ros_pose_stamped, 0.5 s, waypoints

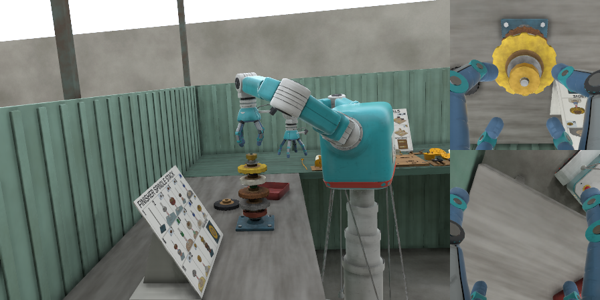R 394 -351 915, 1 0 -100, 1 100 0, 126, tips 0 -73 123, 73 0 123, 0 72 123, -72 0 123. L 342 357 1097, -1 0 -100, -89 46 1, 71, tips 0 42 123, 42 0 123, 0 -42 123, -42 0 123. Base. Camera -197 1695 1324, 43 -89 -17, -90 -42 -7
right_pose: {position: {x: 0.3936, y: -0.3514, z: 0.9146}, orientation: {x: 0.004, y: 1.000, z: 0.001, w: 0.004}}
right_gripper: {position: 0.1261}
right_thumb: {thumb_x: 0.0000, thumb_y: -0.0731, thumb_z: 0.1231}
right_index: {index_x: 0.0727, index_y: 0.0000, index_z: 0.1232}
right_middle: {middle_x: 0.0000, middle_y: 0.0724, middle_z: 0.1233}
right_ring: {ring_x: -0.0724, ring_y: 0.0000, ring_z: 0.1234}
left_pose: {position: {x: 0.3417, y: 0.3568, z: 1.0967}, orientation: {x: 0.519, y: -0.855, z: -0.003, w: 0.004}}
left_gripper: {position: 0.0712}
left_thumb: {thumb_x: 0.0000, thumb_y: 0.0423, thumb_z: 0.1229}
left_index: {index_x: 0.0423, index_y: 0.0000, index_z: 0.1230}
left_middle: {middle_x: 0.0000, middle_y: -0.0423, middle_z: 0.1229}
left_ring: {ring_x: -0.0423, ring_y: 0.0000, ring_z: 0.1229}
base: {forward: 0.0000, left: 0.0000, turn_left: 0.000}

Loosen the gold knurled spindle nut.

right_pose: {position: {x: 0.3935, y: -0.3515, z: 0.9147}, orientation: {x: 0.004, y: 1.000, z: 0.001, w: 0.004}}
right_thumb: {thumb_x: 0.0000, thumb_y: -0.0730, thumb_z: 0.1231}
right_index: {index_x: 0.0722, index_y: 0.0000, index_z: 0.1233}
right_middle: {middle_x: 0.0000, middle_y: 0.0723, middle_z: 0.1234}
right_ring: {ring_x: -0.0723, ring_y: 0.0000, ring_z: 0.1234}
left_pose: {position: {x: 0.3443, y: 0.3568, z: 1.0598}, orientation: {x: 0.482, y: -0.876, z: -0.003, w: 0.004}}
left_gripper: {position: 0.0461}
left_thumb: {thumb_x: 0.0000, thumb_y: 0.0290, thumb_z: 0.1230}
left_index: {index_x: 0.0294, index_y: 0.0000, index_z: 0.1230}
left_middle: {middle_x: 0.0000, middle_y: -0.0294, middle_z: 0.1230}
left_ring: {ring_x: -0.0294, ring_y: 0.0000, ring_z: 0.1230}
